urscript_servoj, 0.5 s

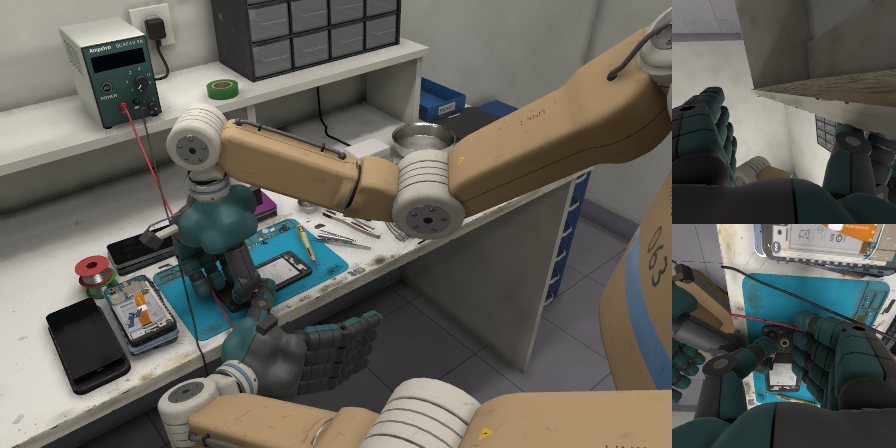R joints 47 15 68 15 -113 49, 629 -264 795, -3 -4 -100, 75 -66 0, 26, tips 0 -27 179, 43 24 182, 14 24 182, -14 24 182, -43 24 182. L joints 53 -11 19 78 -83 150, 488 -229 770, -34 -92 -21, 92 -38 14, 156, tips 0 96 181, 43 -93 183, 14 -93 183, -14 -93 183, -43 -93 183. Torso joints 447. Camera 331 393 1398, 15 -80 -58, -99 -17 -2
servoj([0.8247, 0.2604, 1.1824, 0.2545, -1.9723, 0.8591]) # right
rq_move(213) # right
set_thumb([0.000, -0.027, 0.179]) # right
set_index([0.043, 0.024, 0.182]) # right
set_middle([0.014, 0.024, 0.182]) # right
set_ring([-0.014, 0.024, 0.182]) # right
set_little([-0.043, 0.024, 0.182]) # right
servoj([0.9301, -0.1927, 0.3382, 1.3643, -1.4529, 2.6111]) # left
rq_move(0) # left
set_thumb([0.000, 0.096, 0.181]) # left
set_index([0.043, -0.093, 0.183]) # left
set_middle([0.014, -0.093, 0.183]) # left
set_ring([-0.014, -0.093, 0.183]) # left
set_little([-0.043, -0.093, 0.183]) # left
set_torso([0.447])

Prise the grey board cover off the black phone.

servoj([0.8174, 0.2596, 1.2143, 0.2446, -1.9845, 0.8644]) # right
rq_move(196) # right
set_thumb([0.000, -0.034, 0.181]) # right
set_index([0.043, 0.029, 0.183]) # right
set_middle([0.014, 0.029, 0.183]) # right
set_ring([-0.014, 0.029, 0.183]) # right
set_little([-0.043, 0.029, 0.183]) # right
servoj([0.9266, -0.1938, 0.3379, 1.3543, -1.4564, 2.6411]) # left
set_thumb([0.000, 0.092, 0.182]) # left
